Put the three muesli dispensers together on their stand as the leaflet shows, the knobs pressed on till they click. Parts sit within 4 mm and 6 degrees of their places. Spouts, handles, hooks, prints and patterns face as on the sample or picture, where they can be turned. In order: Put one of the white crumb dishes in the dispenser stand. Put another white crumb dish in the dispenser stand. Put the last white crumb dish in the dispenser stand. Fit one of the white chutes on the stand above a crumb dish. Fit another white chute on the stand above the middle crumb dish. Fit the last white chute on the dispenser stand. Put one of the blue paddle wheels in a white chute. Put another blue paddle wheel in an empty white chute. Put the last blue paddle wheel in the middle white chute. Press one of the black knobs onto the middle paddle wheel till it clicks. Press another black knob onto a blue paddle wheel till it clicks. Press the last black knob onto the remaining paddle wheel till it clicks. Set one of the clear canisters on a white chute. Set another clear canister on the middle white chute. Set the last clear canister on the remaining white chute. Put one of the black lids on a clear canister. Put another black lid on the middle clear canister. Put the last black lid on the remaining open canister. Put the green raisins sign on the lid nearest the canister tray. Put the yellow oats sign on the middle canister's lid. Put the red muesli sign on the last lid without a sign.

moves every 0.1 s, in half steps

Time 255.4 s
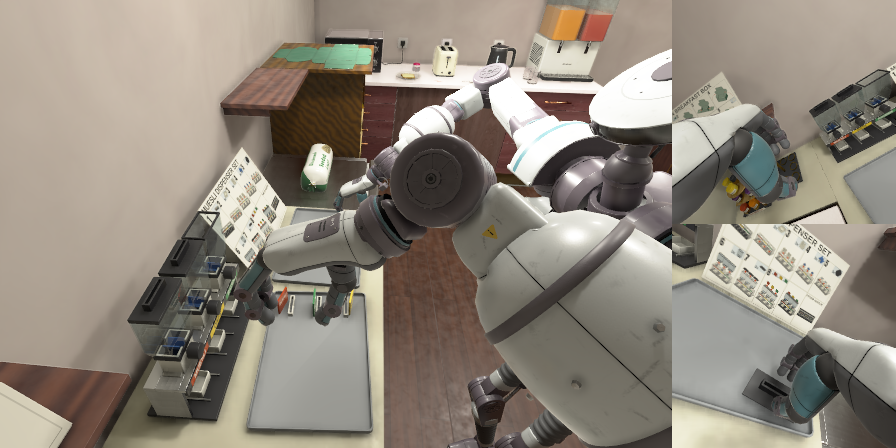C536 R516704535499600499403499524036t521530653i533586655m509586654e634598577 L488596330483599500599517498050t521477653i534407654m509407654e600587251

R502500499
hold
hold
hold
R497514504502500499500t500503500i501497500m500496500
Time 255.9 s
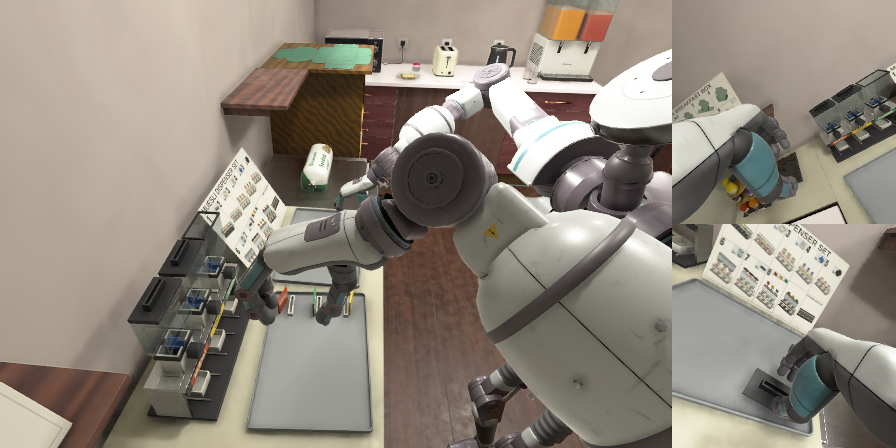C536 R516704535499600499403499524036t521530653i533586655m509586654e634598577 L489596330483599500599517498050t521477653i534407654m509407654e600587251

R497526508t500504500i501495500m500495500
R499536507m500495500
R500532504t500503500i500495500m500495500
R500520500t500503500i500495500m500495500
